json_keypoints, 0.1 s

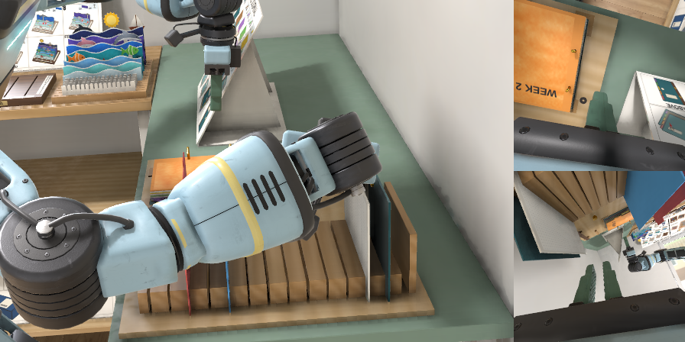R 566 -181 214, 0 92 -40, -98 9 19, 13. L 435 379 119, -9 0 -100, 0 100 0, 0. Base. Camera 446 -1199 628, 4 92 -38, 100 -6 -5
{"right": {"points": [565.8, -291.5, 262.0, 582.6, -182.9, 210.9, 550.2, -179.9, 217.4]}, "left": {"points": [446.3, 379.6, 238.0, 435.3, 389.2, 118.5, 435.3, 369.2, 118.5]}, "base": [0.0, 0.0, 0.000]}

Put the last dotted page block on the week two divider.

{"right": {"points": [601.1, -308.4, 252.8, 617.4, -206.5, 189.3, 584.4, -204.7, 192.5]}, "left": {"points": [445.9, 379.5, 238.2, 435.2, 389.2, 118.7, 435.2, 368.9, 118.8]}, "base": [0.0, -0.1, 0.000]}
